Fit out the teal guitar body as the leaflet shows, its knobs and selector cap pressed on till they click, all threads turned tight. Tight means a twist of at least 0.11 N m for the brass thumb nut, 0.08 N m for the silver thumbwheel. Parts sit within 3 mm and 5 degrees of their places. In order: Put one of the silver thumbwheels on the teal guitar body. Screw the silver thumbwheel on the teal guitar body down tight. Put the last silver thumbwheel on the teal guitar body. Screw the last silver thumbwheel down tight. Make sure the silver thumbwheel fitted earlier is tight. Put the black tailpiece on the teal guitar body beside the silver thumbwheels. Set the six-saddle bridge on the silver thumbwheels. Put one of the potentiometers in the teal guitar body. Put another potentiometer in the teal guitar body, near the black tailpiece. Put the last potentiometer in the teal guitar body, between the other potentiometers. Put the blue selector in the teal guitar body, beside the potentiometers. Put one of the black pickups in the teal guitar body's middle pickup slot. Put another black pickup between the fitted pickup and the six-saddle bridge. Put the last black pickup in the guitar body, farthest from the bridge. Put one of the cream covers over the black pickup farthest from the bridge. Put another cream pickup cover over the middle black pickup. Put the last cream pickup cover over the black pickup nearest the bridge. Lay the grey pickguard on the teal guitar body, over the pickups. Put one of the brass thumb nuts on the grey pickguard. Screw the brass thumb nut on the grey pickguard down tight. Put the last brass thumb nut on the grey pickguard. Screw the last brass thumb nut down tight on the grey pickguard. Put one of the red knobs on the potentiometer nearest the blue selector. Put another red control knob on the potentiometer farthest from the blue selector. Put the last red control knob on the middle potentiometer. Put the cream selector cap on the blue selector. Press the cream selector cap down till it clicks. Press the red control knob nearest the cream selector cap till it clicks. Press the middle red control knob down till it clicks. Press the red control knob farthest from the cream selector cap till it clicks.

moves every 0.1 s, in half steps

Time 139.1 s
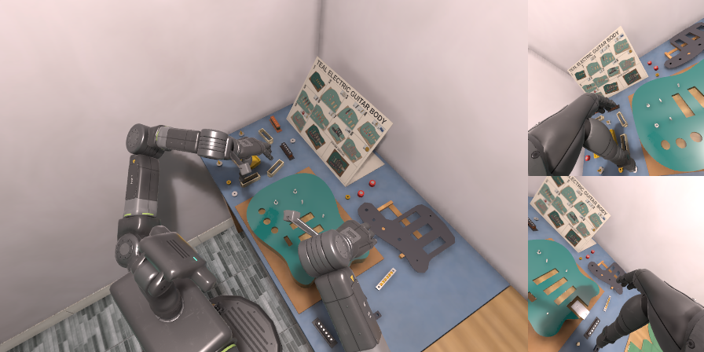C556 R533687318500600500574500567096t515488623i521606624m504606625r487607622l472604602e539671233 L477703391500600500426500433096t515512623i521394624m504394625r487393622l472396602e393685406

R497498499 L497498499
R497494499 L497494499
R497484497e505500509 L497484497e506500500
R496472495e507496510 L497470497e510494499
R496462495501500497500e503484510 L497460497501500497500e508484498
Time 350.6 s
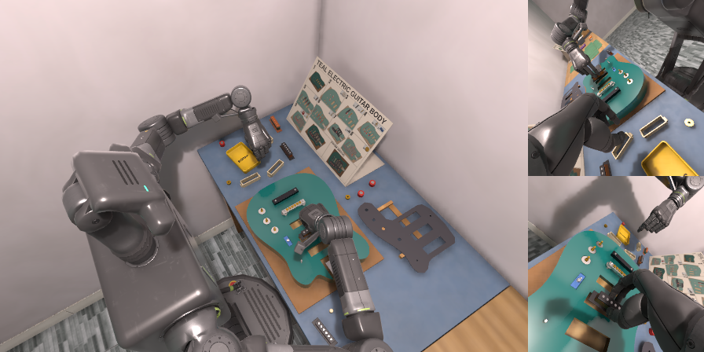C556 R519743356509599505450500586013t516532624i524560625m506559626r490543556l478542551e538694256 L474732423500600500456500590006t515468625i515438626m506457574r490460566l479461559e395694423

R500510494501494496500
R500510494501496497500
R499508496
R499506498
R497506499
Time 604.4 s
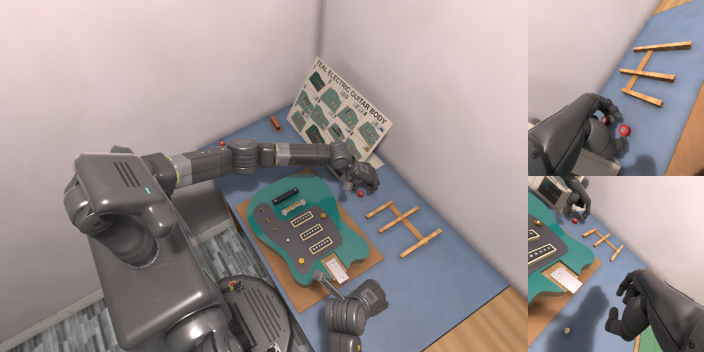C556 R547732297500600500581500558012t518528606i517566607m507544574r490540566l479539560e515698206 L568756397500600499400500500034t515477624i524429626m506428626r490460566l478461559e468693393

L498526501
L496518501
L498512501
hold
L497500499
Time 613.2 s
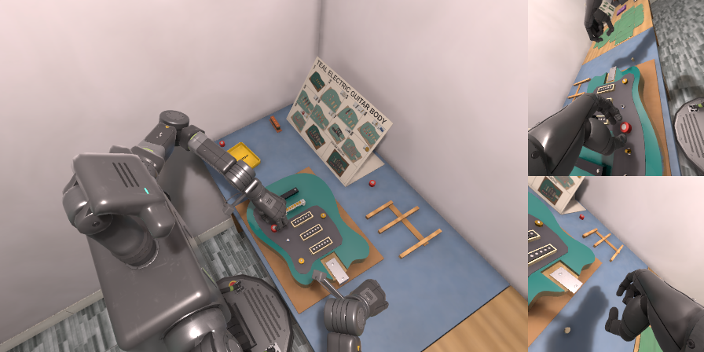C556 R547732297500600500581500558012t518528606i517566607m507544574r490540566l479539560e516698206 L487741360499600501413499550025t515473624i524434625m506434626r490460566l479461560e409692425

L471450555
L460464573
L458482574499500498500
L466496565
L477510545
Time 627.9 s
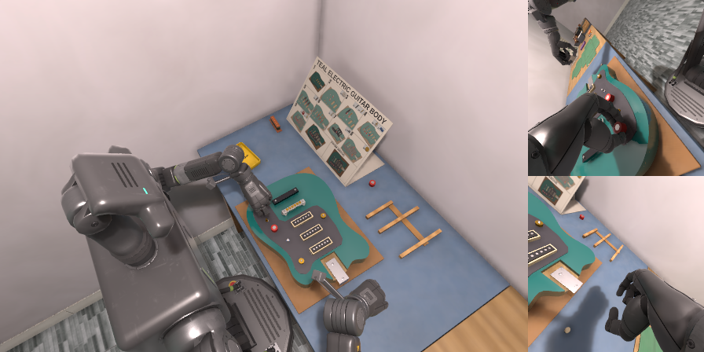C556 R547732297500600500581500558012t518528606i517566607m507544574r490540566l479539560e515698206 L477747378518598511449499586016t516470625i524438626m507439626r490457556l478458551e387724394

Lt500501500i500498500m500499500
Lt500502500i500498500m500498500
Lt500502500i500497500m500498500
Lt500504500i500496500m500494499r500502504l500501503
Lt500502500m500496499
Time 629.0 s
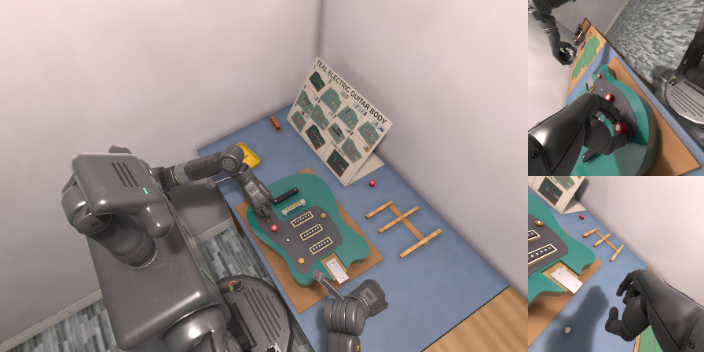C556 R547732297500600500581500558012t518528606i517566607m507544574r490540566l479539560e515698206 L477747378518598511449499586025t515473625i523433626m507433625r490459564l478461558e387723394

L500496500l500500502
L501492502r500501501
L501488502r500501501l501500501
L501486502
L501478502497500505500
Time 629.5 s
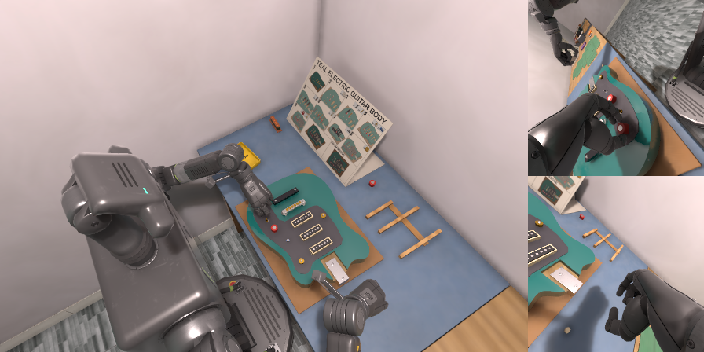C556 R547732297500600500581500558012t518528606i517566607m507544574r490540566l479539560e515698206 L477745378518598511449499586025t515473625i523433626m507433625r490460566l479461559e388723395

L501464502495500510500e530498516
L503462501490500514500
L503472503487500519500
L503486503488500521500
L503498501490498516500
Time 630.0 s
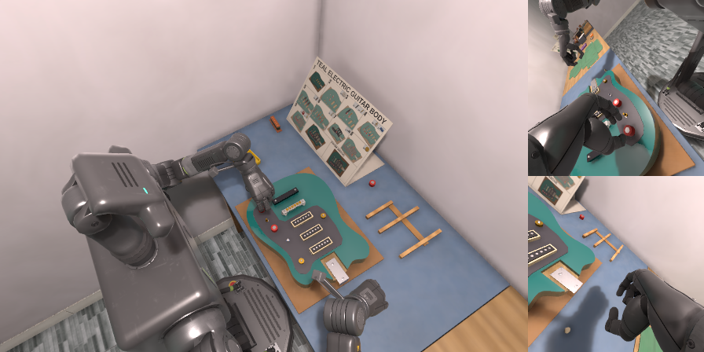C556 R547732297500600500581500558012t518528606i517566607m507544574r490540566l479539560e515698206 L477738378506600504449499586025t515473625i523433626m507433625r490460566l479461559e397722399

L503504501494498508500
hold
hold
L500500500500500500500
hold
B500500504
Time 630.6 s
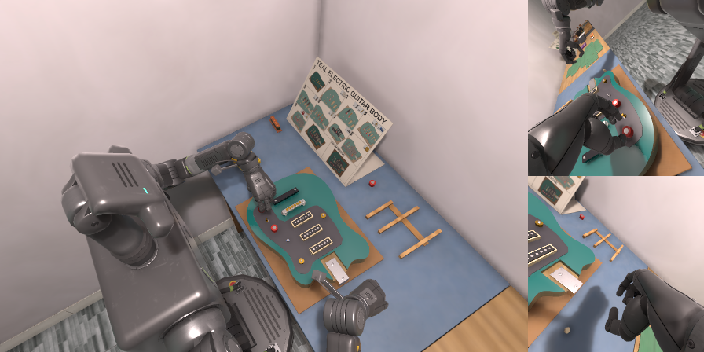C556 R547732297500600500581500558012t518528606i517566607m507544574r490540566l479539560e515698206 L477739378500600500449500586025t515473625i523433626m507433625r490460566l479461559e398722399

B500499517
B499499534
B499499550
L498498501 B499499560
B500499566
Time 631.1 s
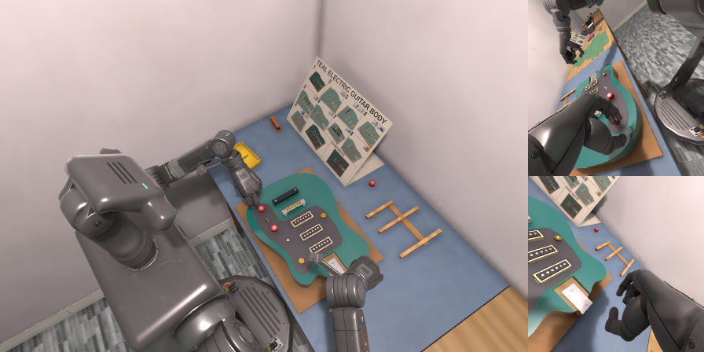C556 R546732313500600500572500569012t518528606i517566607m507544574r490540566l479539560e528698217 L466739382500600501437500578025t515473625i523433626m507433625r490460566l479461559e385722393

B499499564
B499499558
B499499545
B500499529
hold
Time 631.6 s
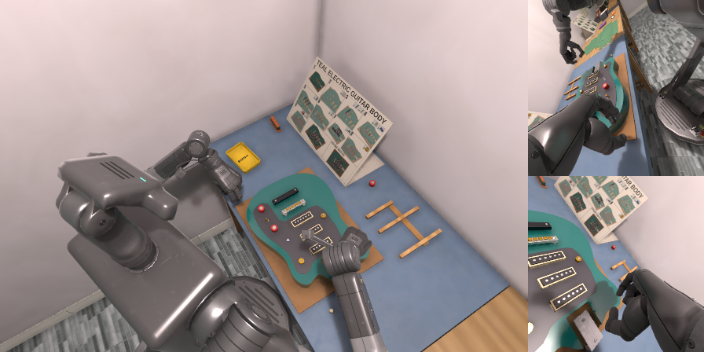C556 R542732333500600500558500582012t518528606i517566607m507544574r490540566l479539560e542698236 L450739386500600500423500564025t515473625i523433626m507433625r490460566l479461559e369722382

hold
hold
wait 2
L500498500
R500496500e503506503 Le504508505
Re508514504 L500496500e506518511
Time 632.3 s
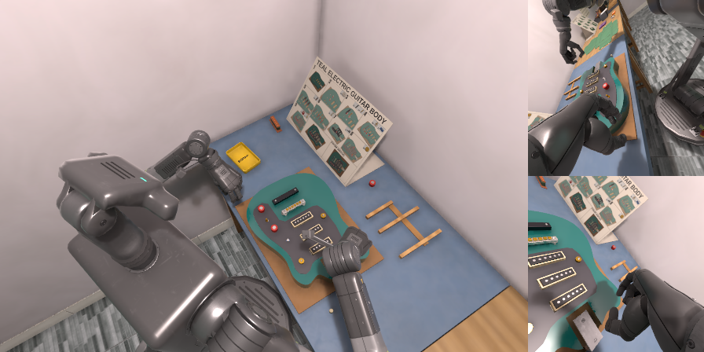C556 R542732333500600500558500581012t518528606i517566607m507544574r490540566l479539560e543698236 L450739386500600501424500565025t515473625i523433626m507433625r490460566l479461559e369723382

Re511522507 Le509524514
Re511524509 Le509528516
Re512526511 Le512528517
Re512526511 L499500503e512528517
R499500503e509522510 Le509524516
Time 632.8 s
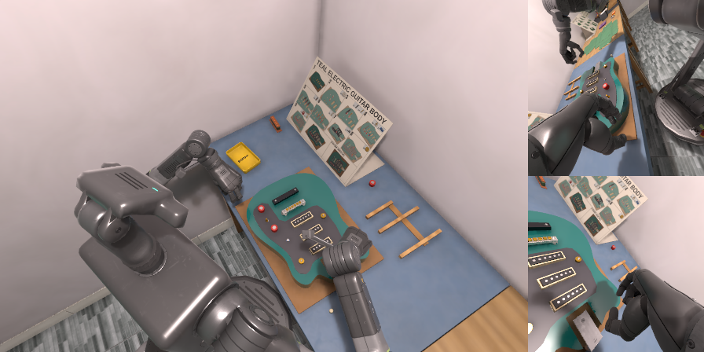C556 R542732333500600500558500581012t518528606i517566607m507544574r490540566l479539560e545704239 L450738386500600501424500565025t515473625i523433626m507433625r490460566l479461559e372730386

Re506516506 L500500500e507516510
R500500500 L500500500e504508505
L500500500
hold
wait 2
Ri500500501
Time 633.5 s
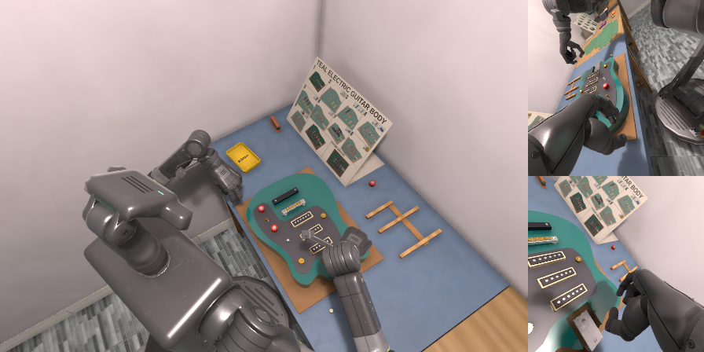C556 R542732333500600500558500581012t518528606i517566607m507544574r490540566l479539560e546707239 L450739386500600501424500565025t515473625i523433626m507433625r490460566l479461559e373732388

Rt500497505i499505507m499500506
Rt500486515i500518516m498505525
Rt500472517i504531516m498528544
Rt500466512i506531509m501550544
Rt499473503i502515502m505556528
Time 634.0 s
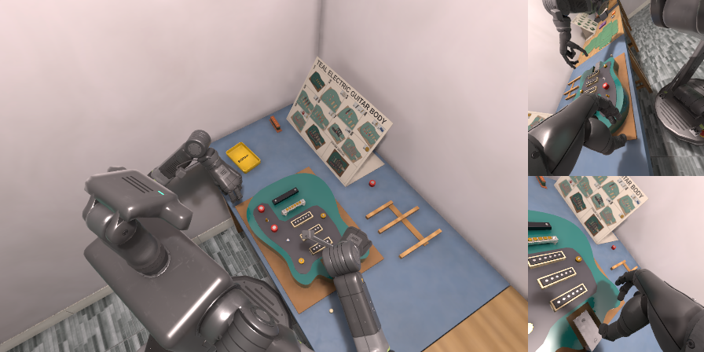C556 R542732333500600500558500581077t518497625i522601625m506577623r490540566l479539560e546707239 L450739386500600501424500565025t515473625i523433626m507433625r490460566l479461559e373732388

Rt498486499i503506500m500537508
Rt498495498i502503499m500520500
hold
Rt499499500
hold
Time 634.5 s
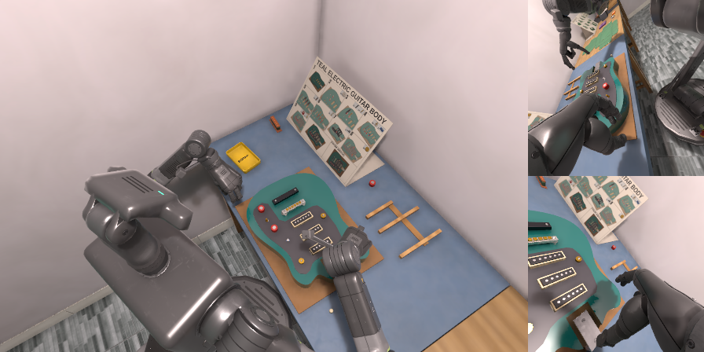C556 R542732333500600500558500582096t515488623i524605624m506606625r490540566l479539560e546707239 L450739386500600500424500565025t515473625i523433626m507433625r490460566l479461559e373732388

R501494504t500511502i500492501m500495500
R502484512t500517501i500486501m500489500
R504478526501502502500t500515501i500485501m500488500
R509482549504504505500t500511500i500487500m500488500
R517490572504506507500t500511500i500487500m500488500
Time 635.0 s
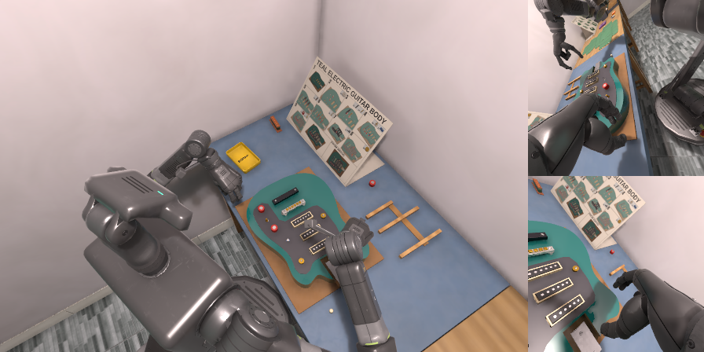C556 R544729341497600502560500580069t515506625i524587625m506592625r490540566l479539560e547709247 L450739386500600501424500565025t515473625i523433626m507433625r490460566l479461559e373732388

R525498597504508507500t500514500i500488500m500488500
R531506610506508506500t500512500i500488500m500488500
R535512617509508508500t500510500i500494500m500488500
R543516621509510508500t500502500i500495500m500489500
R550522618508510506500t500502500i500496500m500495500
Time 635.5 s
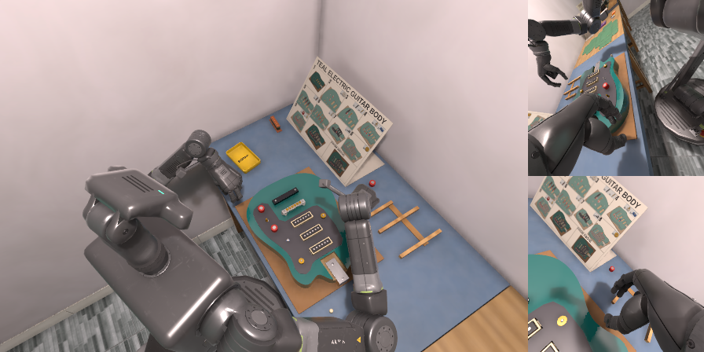C556 R553731371490599508566501575039t515520625i524574625m506574625r490540566l479539560e546716274 L450739387500600501424500565025t515473625i523433626m507433625r490460566l479461559e373732388

R555528613508508506500i500499500m500499500
R558534610508506506500t501514497i499493499m500495498r500500499l500500498
R562538604508506504500t500502500i500499500m500498500r500500501l500500499
R565544593505506503500t501513497i500493499m500493498r500500499l500500499
R562550575505506503500t499495501i501502500m500501501r500500501l500500501
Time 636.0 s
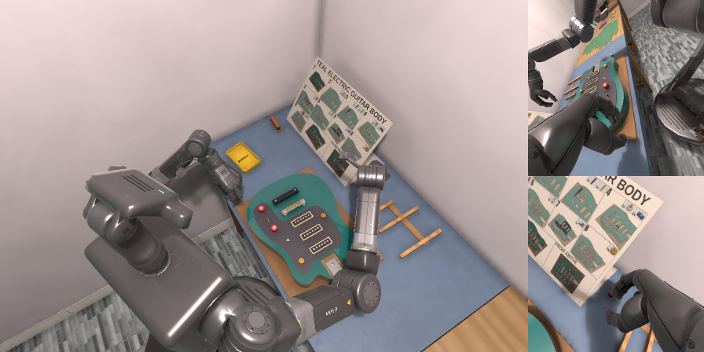C556 R567741397485598512569502572028t516527624i523569625m506570624r490540566l479539559e541713299 L450739387500600500424500565025t515473625i523433626m507433625r490460566l479461559e373732388

R552552553
R539548532i500504501
R524538516
R512526505
R505514496
